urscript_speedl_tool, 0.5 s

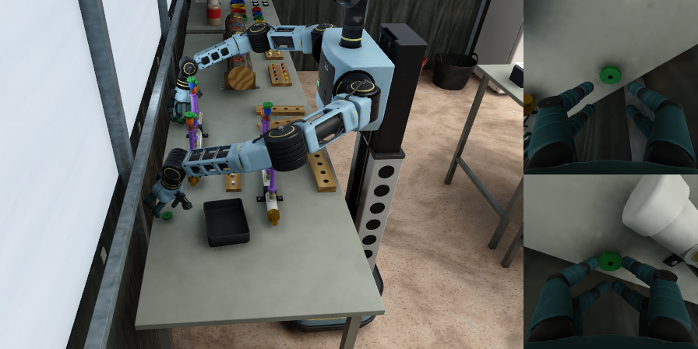R -328 874 1508, -26 94 -23, 60 -3 -80, 26, tips 19 -21 130, 19 21 130, -19 9 127, -19 -9 127. L -283 858 961, -33 90 28, -65 0 -76, 46, tips 19 31 131, 19 -31 131, -19 -32 131, -19 31 131. Base. Camera 904, 1 61 79, 100 -2 0

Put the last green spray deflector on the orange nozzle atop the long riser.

speedl(in_tool([0.077, 0.028, -0.157, -0.25, -0.07, -0.43]), a=5) # right
rq_move(198) # right
set_thumb([0.000, -0.011, 0.004]) # right
set_index([0.000, 0.019, 0.007]) # right
set_middle([0.000, 0.018, 0.006]) # right
set_ring([0.000, -0.018, 0.006]) # right
speedl(in_tool([0.000, -0.001, 0.000, 0.00, 0.00, 0.00]), a=5) # left
rq_move(150) # left
set_thumb([0.000, 0.000, 0.000]) # left
set_index([0.000, 0.000, 0.000]) # left
set_middle([0.000, 0.000, 0.000]) # left
set_ring([0.000, 0.000, 0.000]) # left
set_base([0.000, 0.000, 0.000])
